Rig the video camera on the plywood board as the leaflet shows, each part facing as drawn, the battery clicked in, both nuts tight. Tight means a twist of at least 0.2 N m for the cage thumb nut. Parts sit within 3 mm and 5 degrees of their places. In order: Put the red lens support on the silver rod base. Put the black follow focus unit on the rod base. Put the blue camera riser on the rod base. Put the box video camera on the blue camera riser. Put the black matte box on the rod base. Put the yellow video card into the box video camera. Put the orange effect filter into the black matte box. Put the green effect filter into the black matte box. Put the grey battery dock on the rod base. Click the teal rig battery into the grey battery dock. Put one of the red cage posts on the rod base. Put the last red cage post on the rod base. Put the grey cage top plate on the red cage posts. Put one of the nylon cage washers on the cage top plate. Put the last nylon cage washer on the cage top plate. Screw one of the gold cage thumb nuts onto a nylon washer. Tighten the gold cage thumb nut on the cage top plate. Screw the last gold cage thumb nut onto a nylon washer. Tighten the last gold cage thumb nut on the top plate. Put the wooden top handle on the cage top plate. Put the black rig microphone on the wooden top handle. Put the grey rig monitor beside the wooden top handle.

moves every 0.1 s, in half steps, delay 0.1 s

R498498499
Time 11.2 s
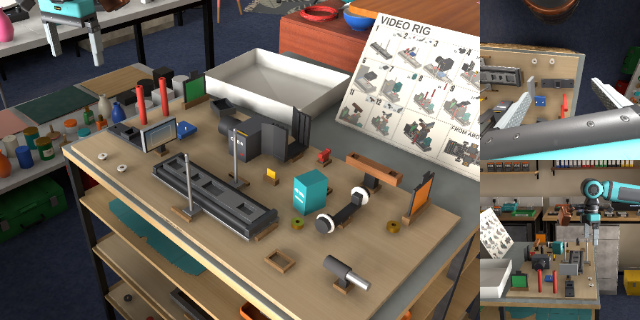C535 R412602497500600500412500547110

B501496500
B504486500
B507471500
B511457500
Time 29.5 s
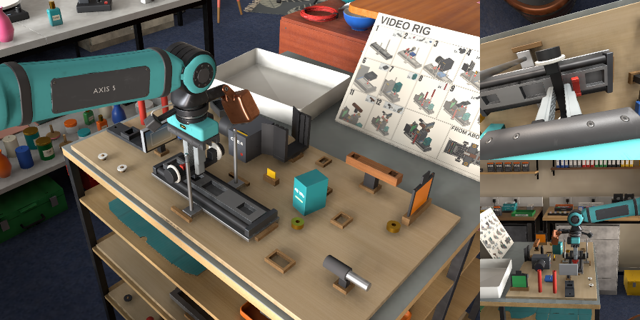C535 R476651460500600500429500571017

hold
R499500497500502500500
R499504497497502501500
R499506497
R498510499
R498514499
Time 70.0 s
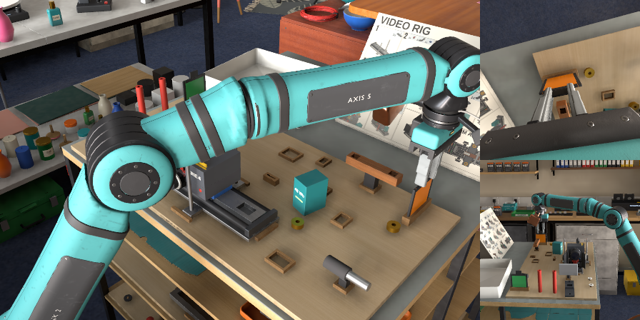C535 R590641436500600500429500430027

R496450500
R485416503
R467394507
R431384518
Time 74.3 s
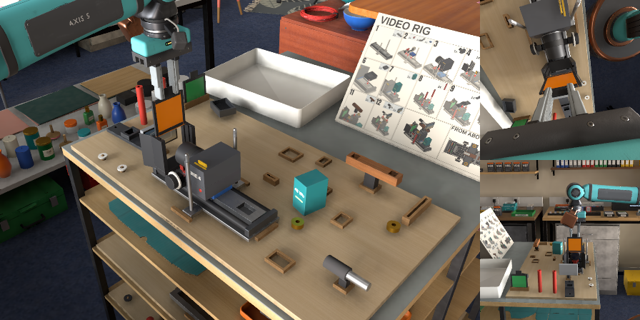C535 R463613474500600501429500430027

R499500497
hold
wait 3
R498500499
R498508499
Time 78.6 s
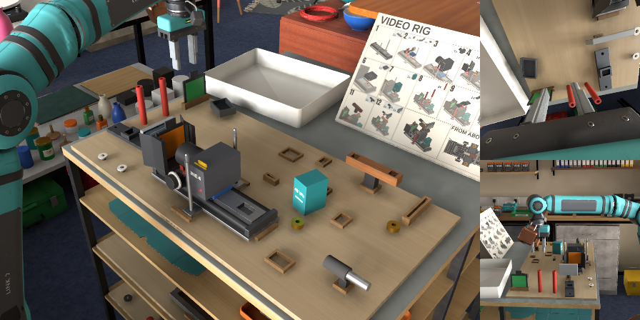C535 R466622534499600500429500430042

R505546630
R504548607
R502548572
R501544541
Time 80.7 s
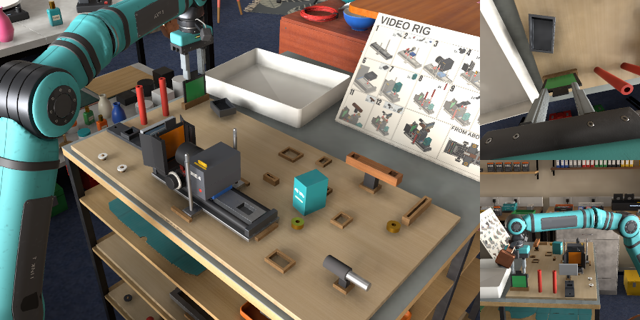C535 R468641559499600500429499430042

R501498498500500500460
R499498497500500500460
R499498497500500500460
R499496497500500500490
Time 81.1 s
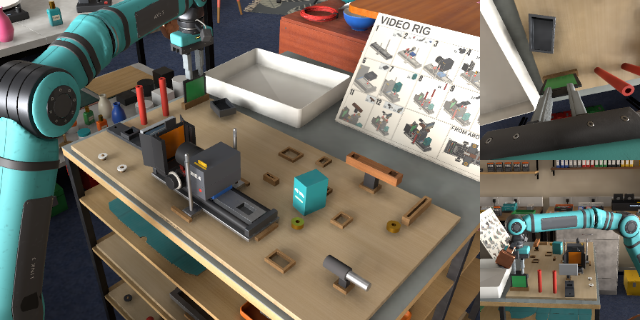C535 R468641559500600500429500430027

R498496499500500500490
R498496499500500500490
hold
R499498497
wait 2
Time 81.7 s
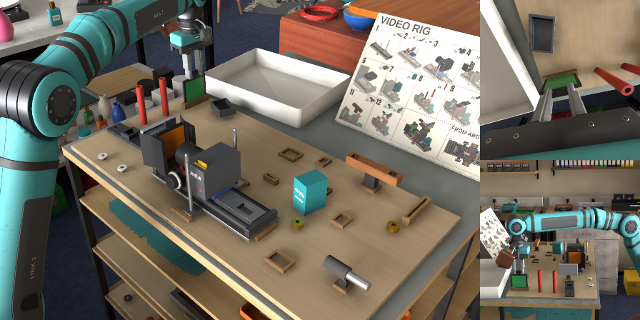C535 R468641559500600500429500430027

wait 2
R501476498
R499454497
R499428493
R499418486
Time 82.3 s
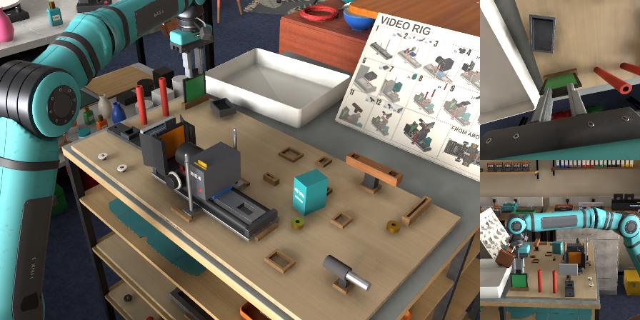C535 R468639559500600500429500430027

R499418468
R499426447
R499432422
R497432401
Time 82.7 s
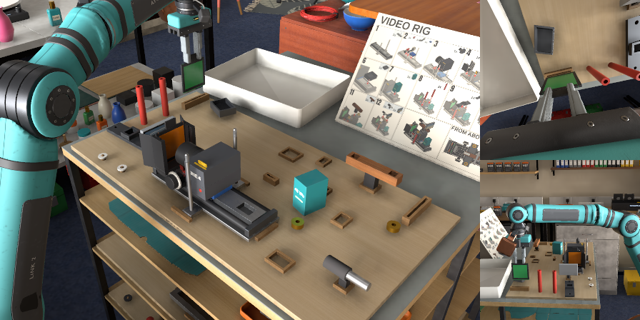C535 R468627555500600500429500430027

R496430380
R496428364
R498430351
R496434346
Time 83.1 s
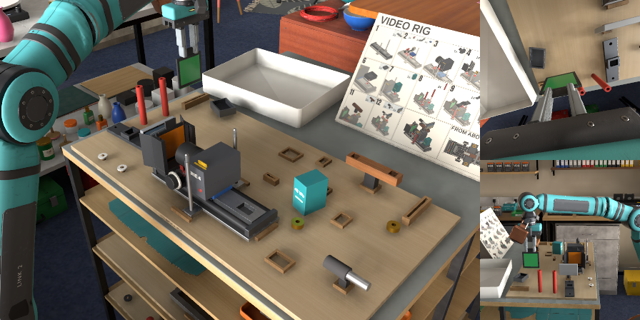C535 R468616538500600500429500430027

R497438344
R496442342
R495448341
R496454339
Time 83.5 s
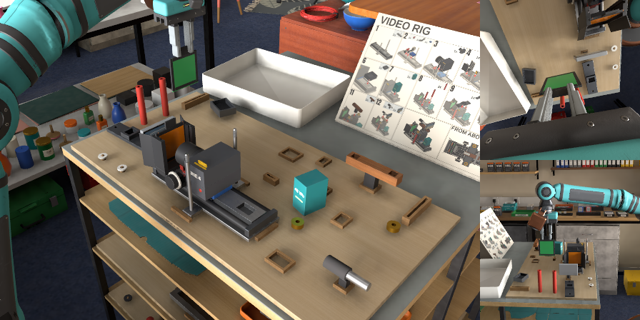C535 R467607514500600500429500430027

R495464341
R495474345
R495492357
R496510376
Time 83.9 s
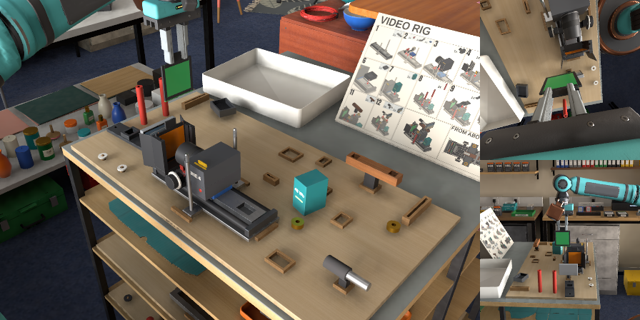C535 R466601489500600500429500430027

R496534410
R499550443
R499552472
R498544487
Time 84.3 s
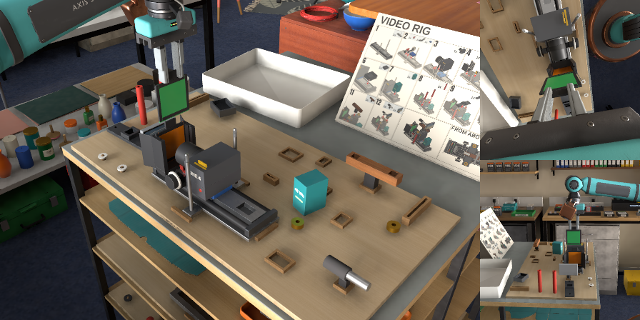C535 R466604472500600500429500430027

R497526496
hold
hold
hold
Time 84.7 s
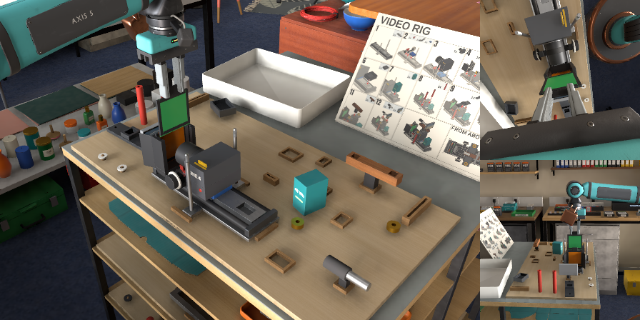C535 R466610471500600500429499430027

hold
hold
R496498498
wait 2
R498502499503500499500
R499506497
R499508497
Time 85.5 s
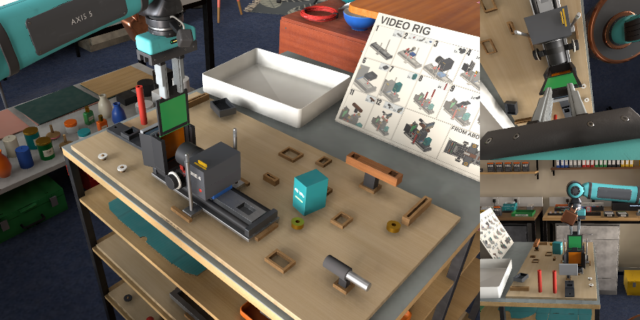C535 R466611471500600500429500430027

R499510497
R498512499
R498512499
R498508499
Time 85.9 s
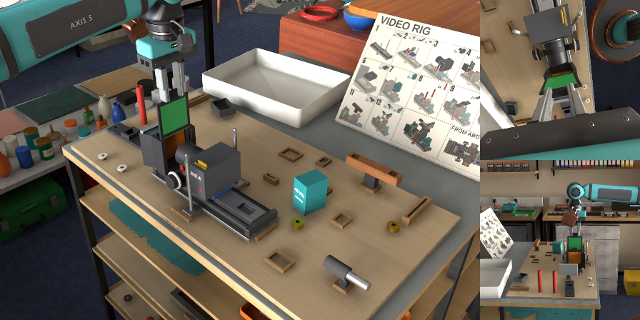C535 R466613471500600501429500430027

hold
R499500497
hold
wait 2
R498498499
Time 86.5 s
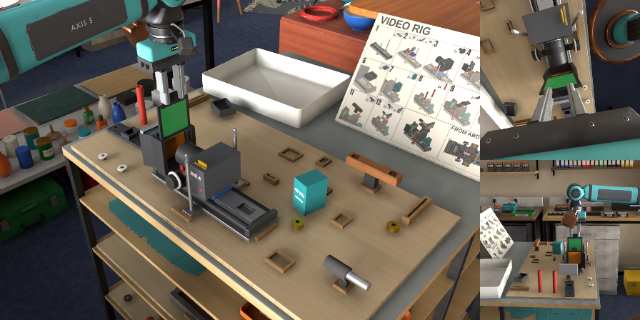C535 R466614471500600501429500430027

R498500499
R498508499
R498520499
R498534499
R498546499
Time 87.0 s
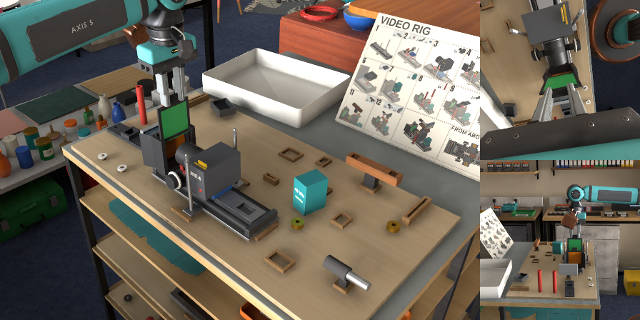C535 R466616471500600501429501430027

R499554497
R499558497
R499554497
R498548499
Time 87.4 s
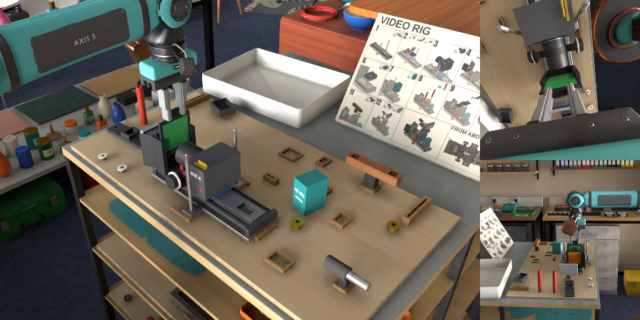C535 R466625471500600501429500430027

R498536499
R498528499
hold
hold
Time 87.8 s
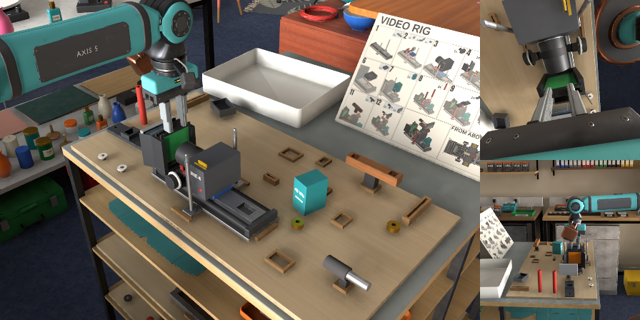C535 R466631471500600501429500430027

hold
hold
R499498497500500500510
R499498497500500500505
hold
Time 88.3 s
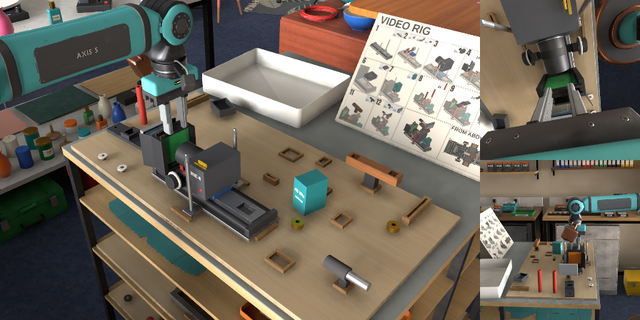C535 R466631471500600501429500430036

hold
hold
R498498499
hold
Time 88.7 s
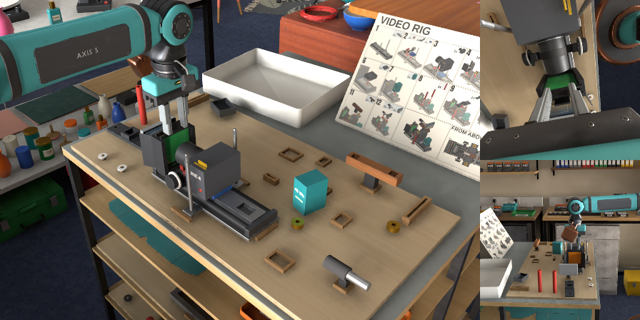C535 R466631471500600501429500430032

hold
R498476499
R498452499
R501438507
R503440515500502500500
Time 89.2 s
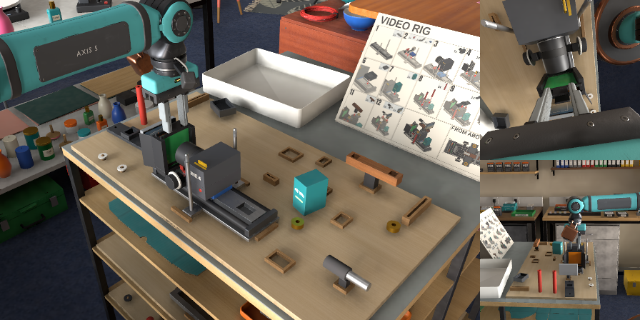C535 R466629471500600501429500430032

R510458537500506500500
R515476556500508500511
R524494583500512500500
R532508606500514500511
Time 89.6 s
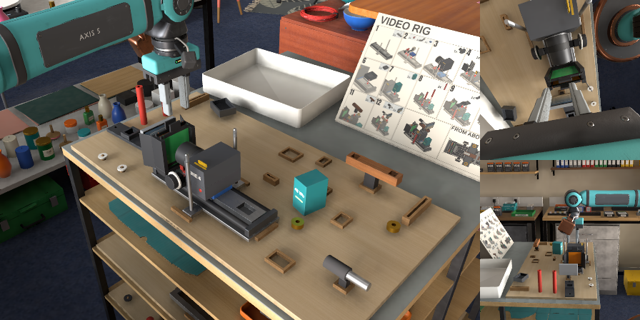C535 R467621477500600501427500432043

R538520627500516500500
R542532645500518500512
R545542653500520500500
R547550659500522500500
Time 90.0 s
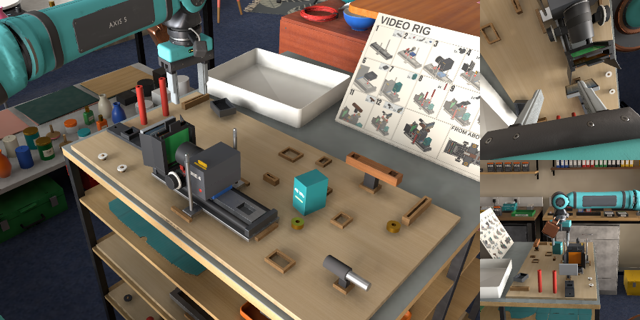C535 R474624497500600500421500439065

R545556658500522500500
R545562653501520498500
R541570647501518498500
R540576637503518499500
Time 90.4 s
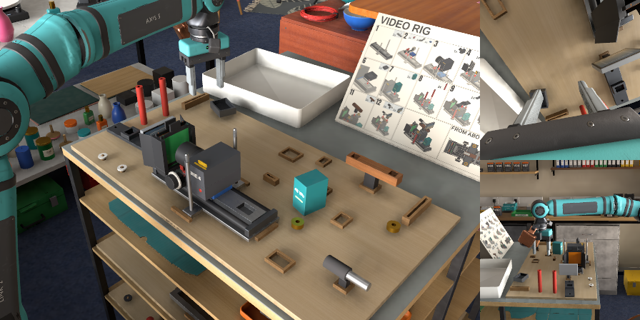C535 R482634522500600499414499449065

R533578615503516499500
R526576591502512501500
R516568559
R510556532501504498500
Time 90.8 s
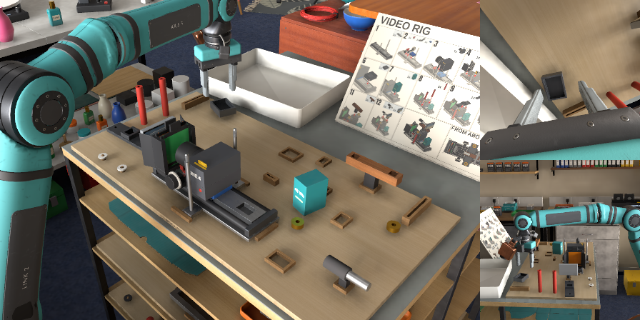C535 R487645539500600500410500456065

R505538512
R501518503
hold
hold
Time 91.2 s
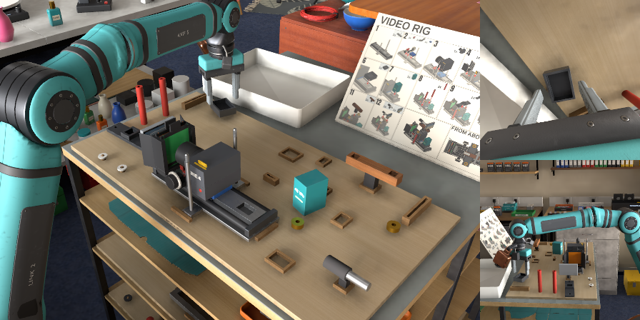C535 R488653543500600500410500457065

hold
hold
R499514497
R499528497501500503500
R498538499
